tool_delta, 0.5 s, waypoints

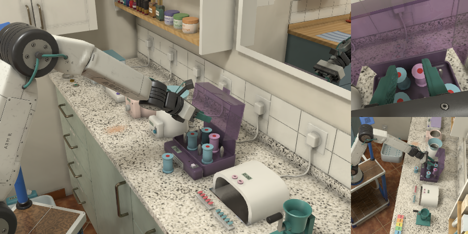R 90 626 1218, 74 54 40, 48 -1 -88, 39. Camera 803, 0 46 89, 100 1 0

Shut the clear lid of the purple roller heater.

R594489455500505501500
